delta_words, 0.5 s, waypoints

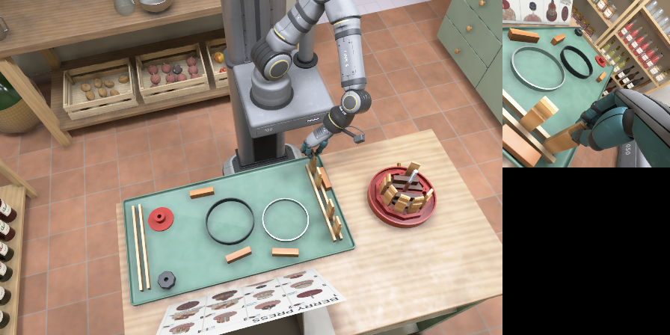R 136 1008 653, 0 100 0, -97 0 -26, 3, tips 13 33 105, 18 49 106, 4 49 105. Base. Camera 1128, -5 85 52, 100 5 0

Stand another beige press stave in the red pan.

R up 27 tipaway 0 close 3t500512496i499493497m500495498 B500500500
